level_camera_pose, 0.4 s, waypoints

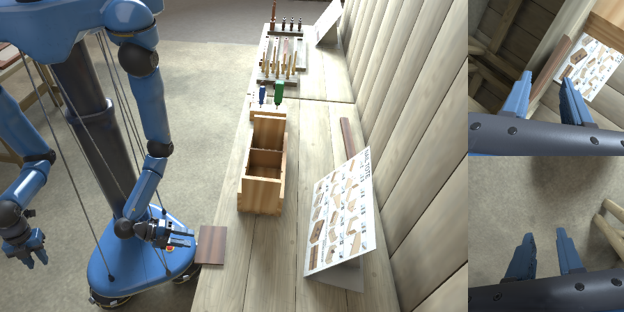R -633 911 461, 3 99 -12, 94 2 35, 30. L -167 971 577, 94 35 2, 32 -89 33, 40. Base. Camera 993, 0 69 72, 100 1 0
R342728365503599488594502535030 L458743394594535502532411533040 B500500500

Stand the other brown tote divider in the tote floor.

L459747400600503494503400504040
